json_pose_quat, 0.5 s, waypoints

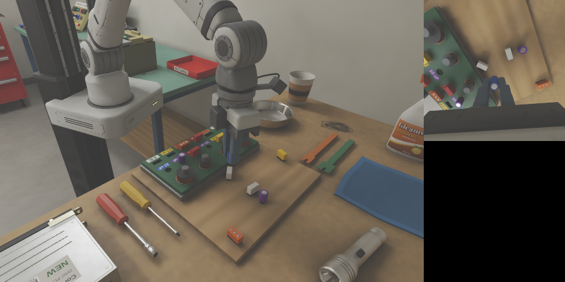R 613 -271 105, 0 0 -100, 73 -69 1, 16. Camera 743 -713 443, -30 77 -55, 92 38 2
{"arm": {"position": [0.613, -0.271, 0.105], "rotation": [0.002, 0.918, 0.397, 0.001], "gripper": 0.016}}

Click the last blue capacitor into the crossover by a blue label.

{"arm": {"position": [0.494, -0.293, 0.101], "rotation": [0.000, 0.939, 0.344, 0.000], "gripper": 0.000}}
